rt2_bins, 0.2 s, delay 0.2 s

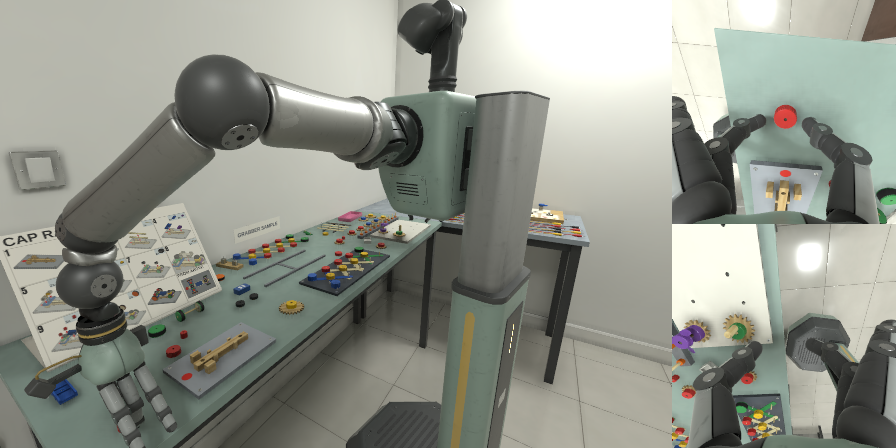R 348 -444 112, 1 0 -100, -98 -20 -1, 51, tips 0 -35 145, 23 100 131, 0 33 147, -23 102 129. L 193 714 28, -3 -1 -100, 98 20 -4, 42, tips 0 30 145, 23 -103 129, 0 -29 146, -23 -101 131. Base. Camera -343 751 460, 69 -67 -27, -70 -71 -1

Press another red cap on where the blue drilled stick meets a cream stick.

0 128 128 128 128 128 128 151 128 128 128 128 128 128 128 128 128 128 128 128 128 128 127 128 128 128 171 128 128 128 128 128 128 128 128 128 128 128 128 128 128 128
